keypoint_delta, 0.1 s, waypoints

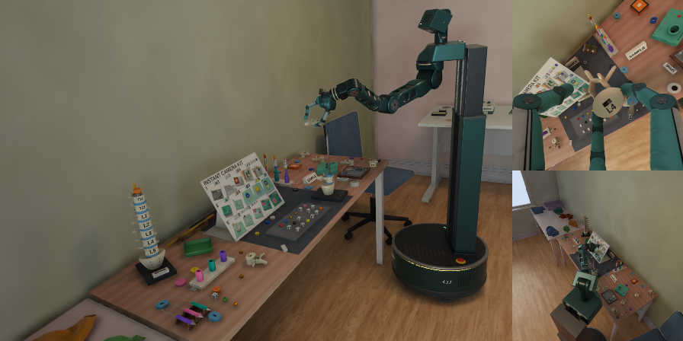R 238 440 1849, -48 84 27, 83 53 -17, 63, tips 0 -50 152, 42 25 153, -18 10 153. Base. Camera 841, -4 33 94, 99 12 0

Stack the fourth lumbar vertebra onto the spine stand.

R520500490512507498488493502t500500500i482490497m513492494 B500500500
